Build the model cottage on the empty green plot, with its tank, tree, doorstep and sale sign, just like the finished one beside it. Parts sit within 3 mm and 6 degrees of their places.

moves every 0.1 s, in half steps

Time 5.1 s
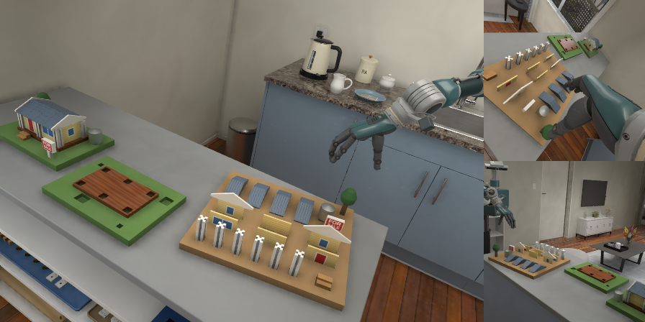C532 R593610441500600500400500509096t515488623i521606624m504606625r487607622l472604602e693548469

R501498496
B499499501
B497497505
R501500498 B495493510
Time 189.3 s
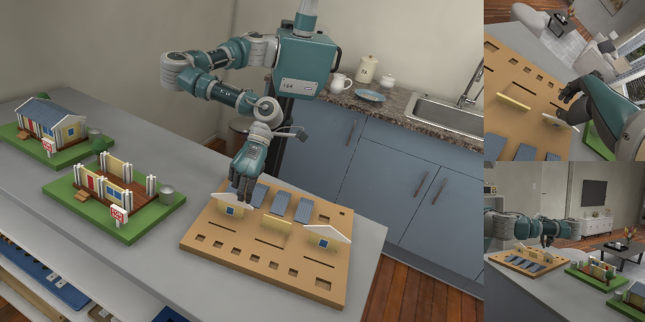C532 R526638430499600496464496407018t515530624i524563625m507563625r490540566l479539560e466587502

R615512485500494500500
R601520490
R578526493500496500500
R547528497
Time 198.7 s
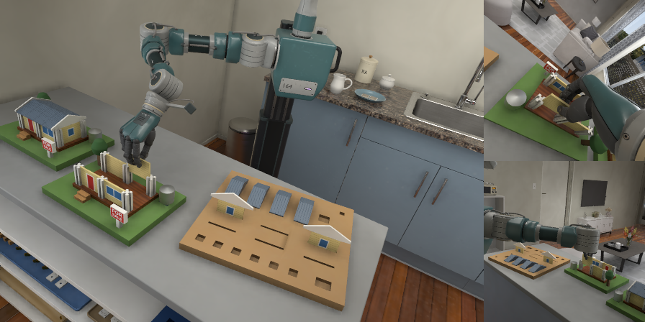C532 R450639453494600495453493412003t515538624i524555625m507555625r490541562l478539556e439581556

R502540504
R502538501
R503530503
R503520503
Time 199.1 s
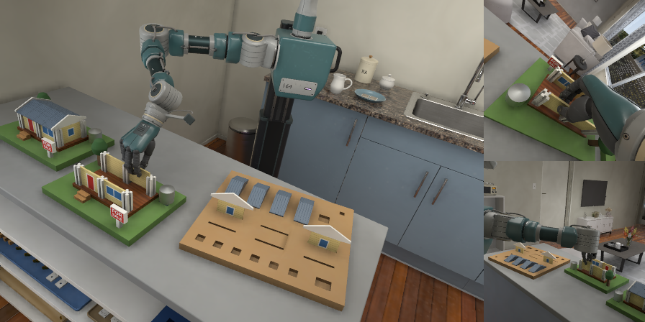C532 R450646453494600495452493412003t515538624i524555625m507555625r490541562l478539556e439582555

R503512503
R502506501
R502502501
hold
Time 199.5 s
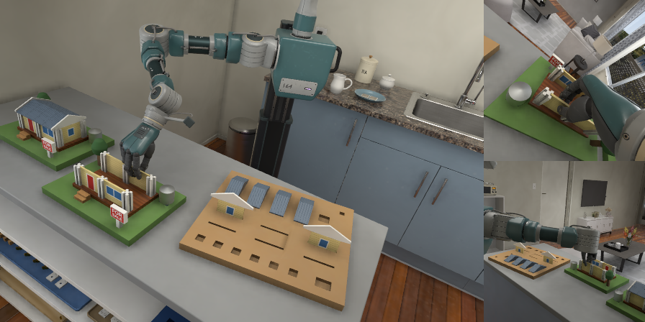C532 R450648453494600495452493412003t515538624i524555625m507555625r490541562l478539556e439582554

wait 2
R503500503t500501500i500499500m500499500
R503502503t501500500i500499500m500499500
Rt500499500i500501500m500501500
Rt500499500i500502500m500502500
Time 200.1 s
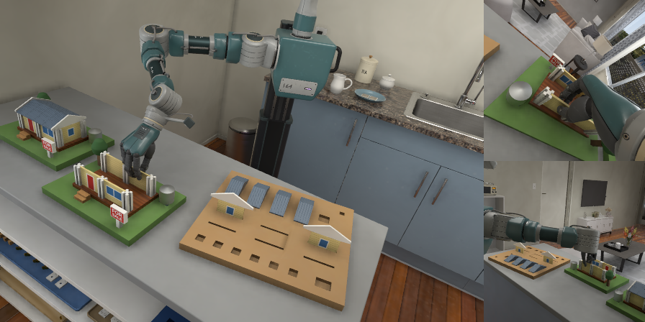C532 R450648453494600495452493412004t515537624i524555626m507555626r490541562l478539556e439582554

Rt500498500i500503500m500503500
Rt500497500i500503500m500503500
Rt500495500i500506500m500506500r500500502l500500502
hold
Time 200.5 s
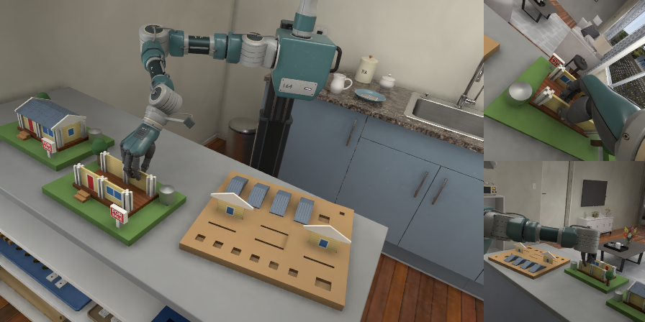C532 R450648453494600495452493412012t515534624i524560625m507560625r490541563l478539557e439582554

Rt500497500r500500502
R502496501r500500502l501500501
R502490501l501500501
R503478503r500499501
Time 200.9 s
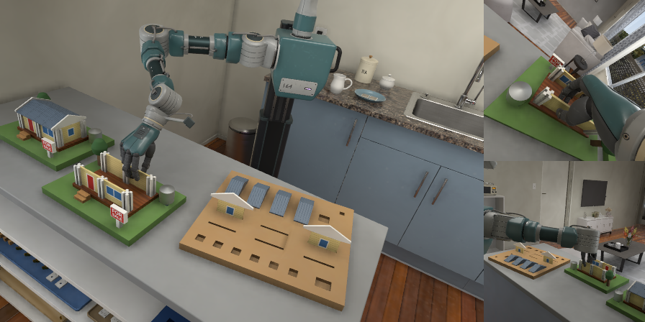C532 R450648453494600495452493412017t515531624i524563626m507563626r490541565l479539559e439582554

R510460500l500500501
R523448498502498501500
R556454489503496505500e503496471
R590466481505494507500e507498444
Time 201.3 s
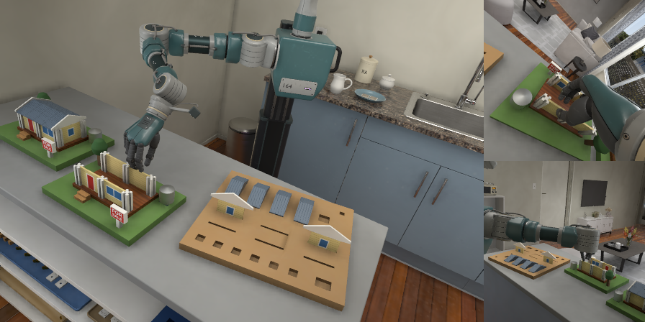C532 R455639452493600496454493412018t515531624i524563626m507563626r490540566l478539560e439581553

R610480476506494508500e515502425
R614486474505492509500
R615490475505492509500
R614492477506492508500
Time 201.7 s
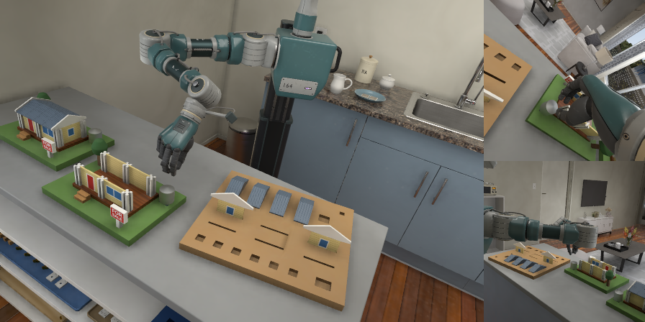C532 R478635446487599499459494409018t515531624i524563626m507563626r490540566l478539560e444582535

R617494477506492508500
R617494477505492509500e554504402
R615494475505492509500e559500406
R610498476505494509500e566500409
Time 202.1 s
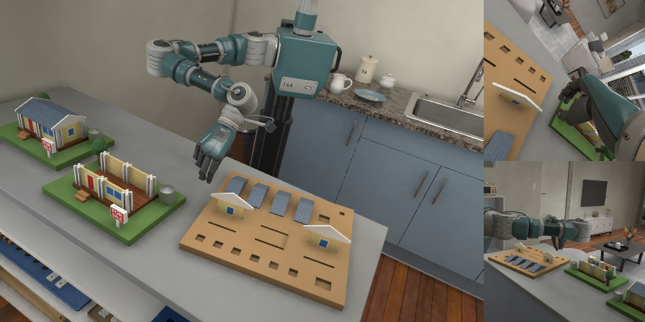C532 R499634442481598502464495407018t515531624i524563626m507563626r490540566l478539560e455583515

R592502482505494507500
R568504489503496505500
R537512496
R516516500500498500500
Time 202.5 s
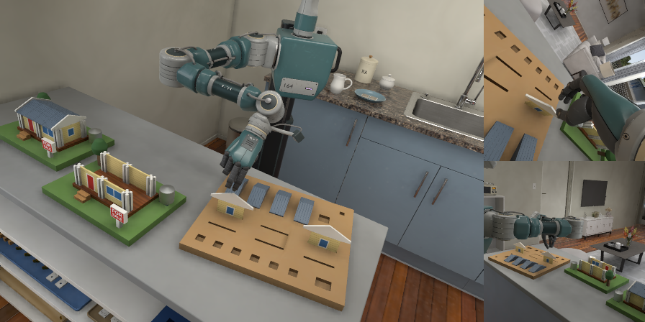C532 R517636438476597505467497406018t515531624i524563626m507563626r490540566l478539560e465585503

R504512501
R503506503
hold
hold
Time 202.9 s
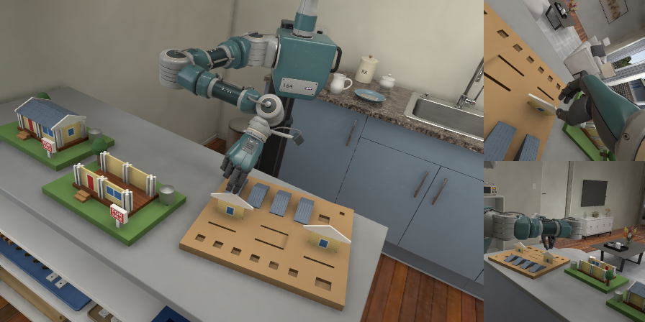C532 R517638438476597504468497405018t515531624i524563626m507563626r490540566l478539560e465586503

hold
R502500501
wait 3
R503502503
R503510503
R503528503
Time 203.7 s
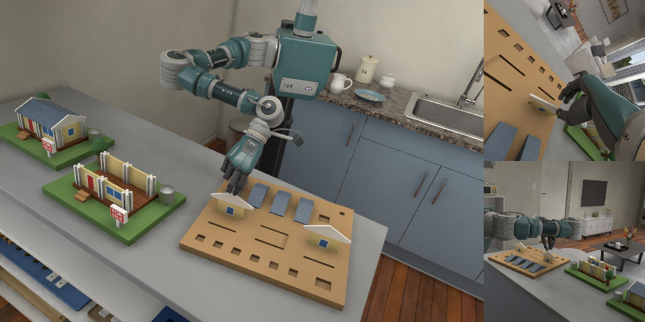C532 R517639438476597504468497405018t515531624i524563626m507563626r490540566l478539560e466586503

R500540503
R500538503
R503530503t500502500i500497500m500496500
R503518503t500505500i500495500m500494500
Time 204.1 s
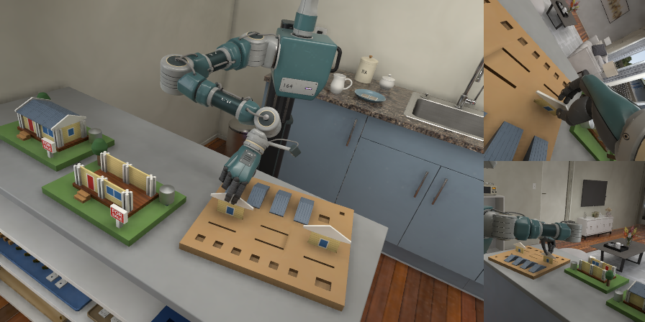C532 R517647438476597505468497405015t515532624i524562626m507561626r490540566l478539560e466590503

R502510501i500494500m500494500
Rt500504500i500494500m500494500
Rt500504500i500494500m500494500
Rt500504500i500494500m500494500
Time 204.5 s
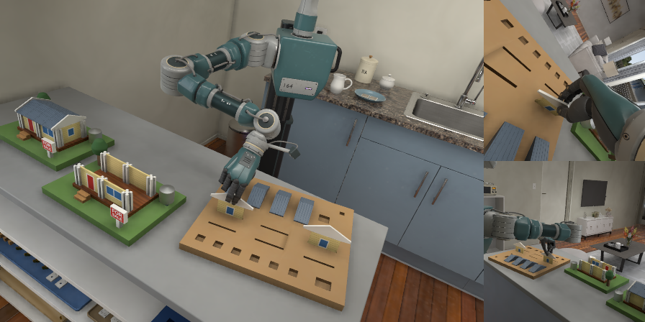C532 R517648438476597504468497405003t515536625i524554626m507554626r490540566l478539560e466591503

Rt500501499i499498499m500498499
Rt500504499r500500498l501500499
R503496503t500504498m499499498l501500498
R503490503t500506499i500498500m499497499r500500497l500500497e497490500
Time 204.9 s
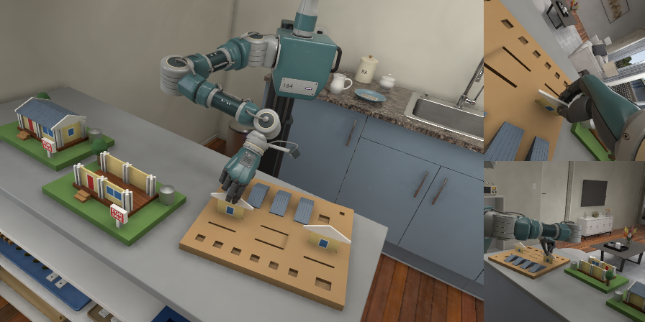C532 R517648438476597505468497405003t515537624i523554625m506554626r490540564l479539558e466591503

R503486503t500505499r500501498
R500484503
R502476501
R500466503
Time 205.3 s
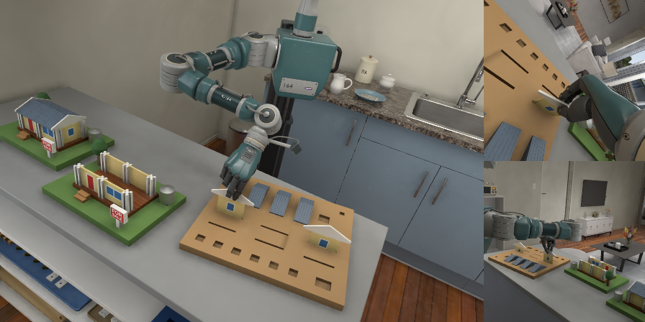C532 R517644438476597504468496405002t515537625i524554626m506553626r490541563l478539557e466588503

R495448503500498500500
R485432506500492500500
R460424511500482500500
R432428520500474500500e436464572
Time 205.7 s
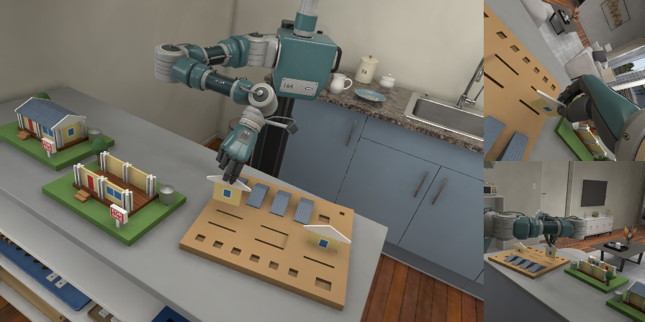C532 R511630439476597502477497403002t515537625i524554626m506553626r490541563l478539557e461583508

R413442525500468500500e430472593
R406460527500462500500e431484607
R403478524500460500500e439494613
R403486524500460500500e450498612
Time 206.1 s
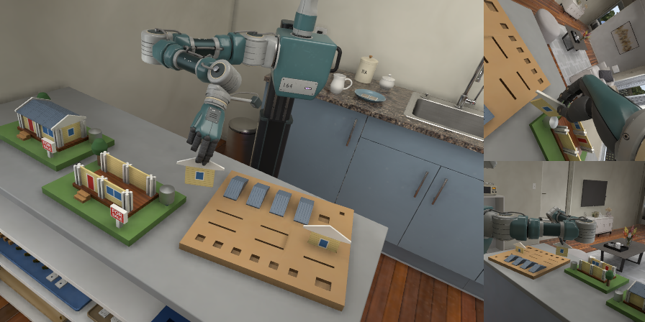C532 R490623444476597496504497400002t515537625i524554626m506553626r490541563l478539557e446579529

R403490524500462500500e461498608
R403492527500462500500
R402492526500462500500
R402494526500460500500
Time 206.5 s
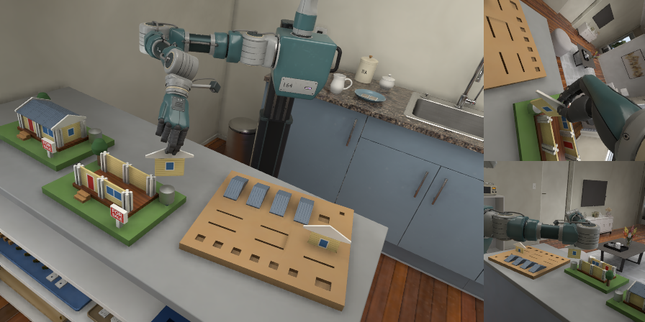C532 R469621449479597489531497405002t515537625i524554626m506553626r490541563l478539557e440578550

R403494524499460502500
R403492524499460502500
R402492526500460500500
R402492526500460500500
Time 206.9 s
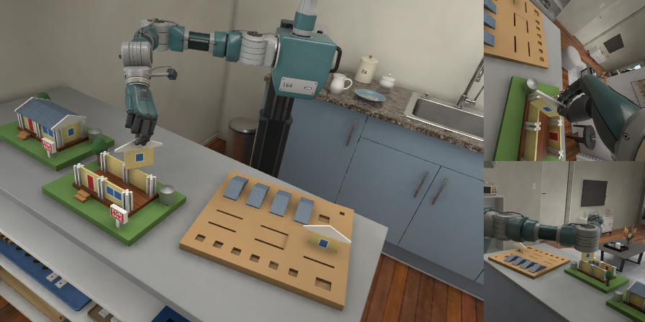C532 R448620453483597483557496418002t515537625i524554626m506553626r490541563l478539557e438578560

R405492525500460500500
R405494525502460501500
R405496525502460501500
R406496524499462502500
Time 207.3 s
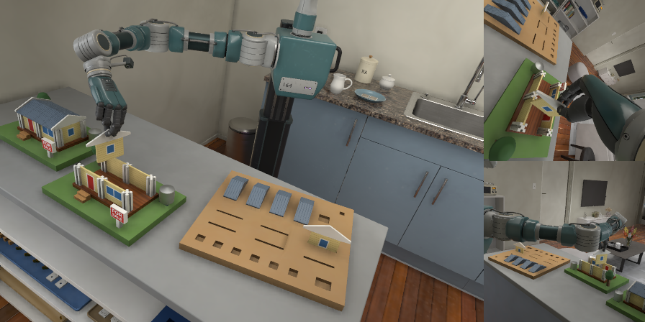C532 R427619457488597479578496438002t515537625i524554626m506553626r490541563l478539557e439578557

R421500521499468502500
R442506517502476501500
R468510510502486501500
R489512507500494503500
